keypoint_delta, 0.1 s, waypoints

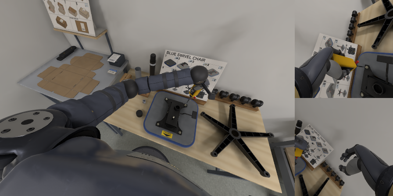R 523 195 222, 1 94 34, 2 -34 94, 17, tips 15 31 124, 23 62 125, 6 63 125, -10 40 66, -21 39 60. L 297 482 375, -9 97 21, -92 0 -40, 35, tips 16 -23 124, 22 -73 126, 5 -73 126, -12 -65 122, -28 -67 109. Base. Head 21 57. Camera 728, 0 84 55, 100 0 0

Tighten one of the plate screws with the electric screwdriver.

R499500500500501495500498504t500501500i500500500m500500500r500500500l500500500 L499499500514500506488499494t505457481i497529491m500517495r500500500l500500500 B500500500 E499500
